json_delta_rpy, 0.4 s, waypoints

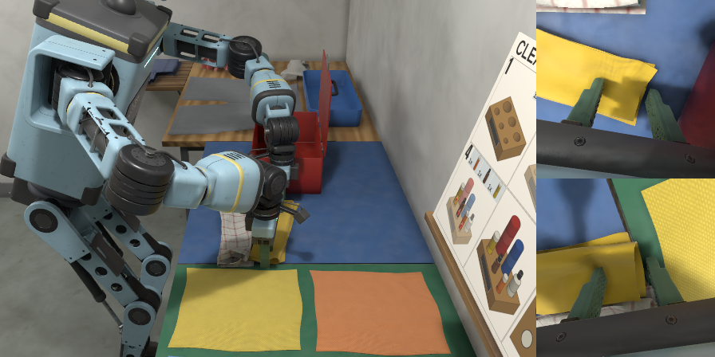R 448 -315 14, 1 6 -100, -12 -99 -6, 48. L 483 -87 16, -2 -6 -100, 9 99 -6, 51. Base. Camera 460 -1313 769, -1 87 -48, 100 1 0

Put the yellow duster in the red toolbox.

{"right": {"position": {"x": 0.1, "y": -0.1, "z": -1.3}}, "left": {"position": {"x": -0.1, "y": 0.1, "z": -2.7}}, "base": {"forward": 0.0, "left": -0.1, "turn_left": 0.0}}
